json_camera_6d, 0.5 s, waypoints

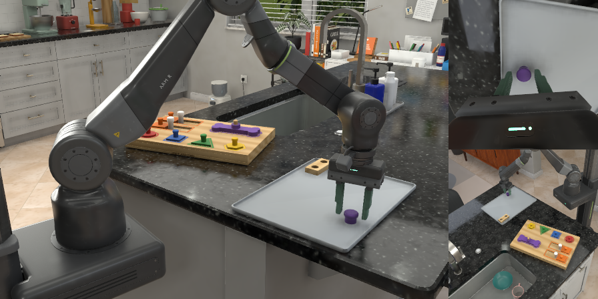R 283 135 1054, 0 94 35, -88 -17 45, 46. Base. Camera 531, -1 -94 -35
{"arm": {"position": [0.283, 0.135, 1.054], "rotation": [-0.475, 0.312, -0.823, -0.880, -0.166, 0.445], "gripper": 0.046}, "base": [0.000, 0.000, 0.000]}

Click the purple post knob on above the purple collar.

{"arm": {"position": [0.283, 0.141, 1.056], "rotation": [-0.475, 0.313, -0.823, -0.880, -0.165, 0.445], "gripper": 0.006}, "base": [0.000, 0.000, 0.000]}
